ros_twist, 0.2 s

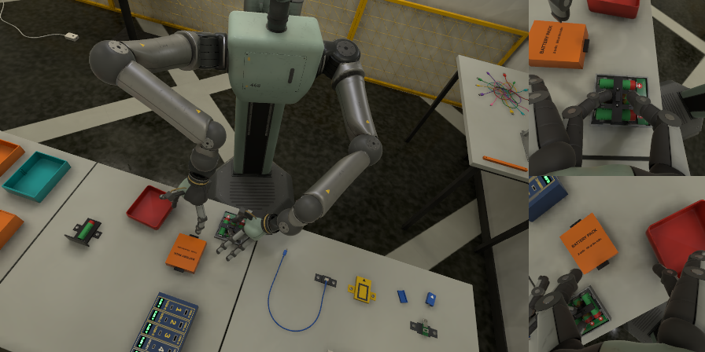R 547 -270 96, 32 -28 -91, -74 -67 -5, 106, tips 0 -62 145, 23 100 131, 0 61 147, -23 102 129. L 557 -121 44, -25 -68 -69, -94 34 1, 21, tips 0 24 144, 23 -101 130, 0 -15 145, -23 -102 129. Base. Camera 975 -137 969, -56 11 -82, 5 99 11

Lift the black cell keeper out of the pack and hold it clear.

right_twist: {linear: {x: -0.086, y: 0.002, z: 0.026}, angular: {x: 0.17, y: 0.21, z: -0.60}}
right_gripper: {position: 0.106}
right_thumb: {thumb_x: 0.000, thumb_y: 0.000, thumb_z: 0.000}
right_index: {index_x: 0.000, index_y: 0.006, index_z: -0.006}
right_middle: {middle_x: 0.000, middle_y: 0.000, middle_z: 0.000}
right_ring: {ring_x: 0.000, ring_y: 0.000, ring_z: 0.000}
left_twist: {linear: {x: 0.002, y: -0.001, z: -0.013}, angular: {x: 0.00, y: 0.00, z: 0.00}}
left_gripper: {position: 0.010}
left_thumb: {thumb_x: 0.000, thumb_y: -0.049, thumb_z: -0.018}
left_index: {index_x: 0.000, index_y: 0.009, index_z: 0.011}
left_middle: {middle_x: 0.000, middle_y: 0.076, middle_z: -0.029}
left_ring: {ring_x: 0.000, ring_y: 0.008, ring_z: 0.005}
cmd_vel: {linear: {x: 0.000, y: 0.000}, angular: {z: 0.00}}
